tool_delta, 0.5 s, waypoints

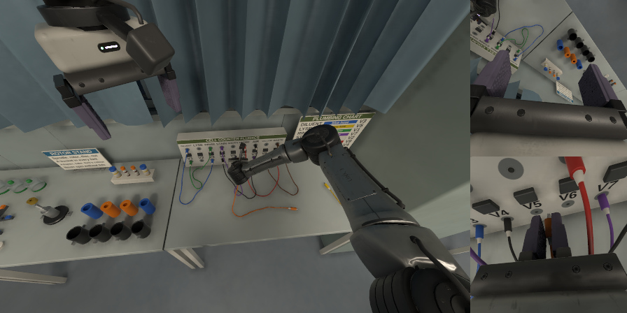R 15 621 543, 1 49 87, 100 -1 0, 12. L -143 128 207, 0 100 0, -76 0 -65, 94. Base. Camera 726, 0 74 67, 100 0 0

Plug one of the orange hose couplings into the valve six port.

R474536537510500494488 L500500500 B500500500
